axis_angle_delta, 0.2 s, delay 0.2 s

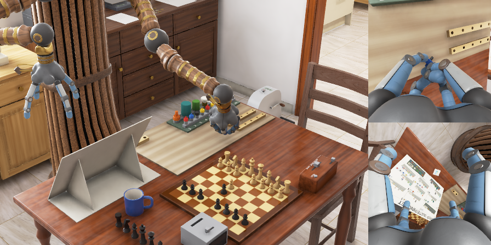R 450 -499 1089, 0 0 -100, 0 100 0, 195, tips 0 -110 179, 109 0 179, 0 109 179, -109 0 179. L 748 181 805, -26 39 -88, -50 73 47, 0, tips 0 -17 153, 18 -1 182, 0 24 112, -18 -1 182. Base. Camera 2087 -1455 2042, -61 62 -49, 72 70 -1

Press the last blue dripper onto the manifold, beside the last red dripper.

right position: 0.0 0.0 0.0; rotation: -0.66 -0.75 -0.02 0.1; thumb: 0.0 0.0 0.0; index: 0.0 0.0 0.0; middle: 0.0 0.0 0.0; ring: 0.0 0.0 0.0
left position: 0.0 0.0 1.0; rotation: 0.73 0.69 0.03 0.3; thumb: 0.0 -0.3 -0.4; index: -0.5 0.0 -0.2; middle: 0.0 0.2 0.1; ring: 0.5 0.0 -0.2
base: 0.0 0.0 0.0
